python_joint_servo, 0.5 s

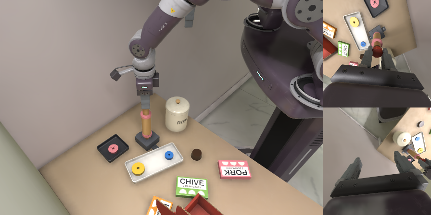R joints 12 -6 26 118 0 42 -12, 333 -246 406, 0 0 -100, 0 100 0, 94. L joints -20 47 19 77 0 37 -160, 499 27 234, 0 0 -100, 0 -100 0, 28. Torso joints 738. Base. Camera 488 588 783, -5 -69 -72, -100 6 1
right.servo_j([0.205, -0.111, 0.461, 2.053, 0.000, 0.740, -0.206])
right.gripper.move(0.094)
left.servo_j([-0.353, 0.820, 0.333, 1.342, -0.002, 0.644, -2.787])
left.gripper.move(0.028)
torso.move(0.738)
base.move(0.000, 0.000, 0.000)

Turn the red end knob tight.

left.servo_j([-0.353, 0.820, 0.333, 1.340, -0.001, 0.647, -2.945])
left.gripper.move(0.021)
